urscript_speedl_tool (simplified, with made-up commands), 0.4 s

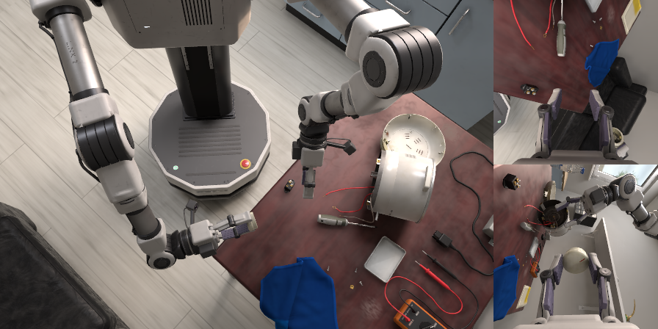R 7 948 178, 95 -8 31, -16 -96 24, 43. L 164 986 278, 0 79 -61, -6 -61 -79, 48. Camera 1139, 1 95 33, 100 -1 0

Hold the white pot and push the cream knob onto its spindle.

right: speedl(in_tool([0.015, -0.015, -0.032, 0.04, 0.06, 0.74]), a=5)
right: rq_move(167)
left: speedl(in_tool([0.104, -0.102, -0.001, 0.26, 0.61, 0.29]), a=5)
left: rq_move(140)
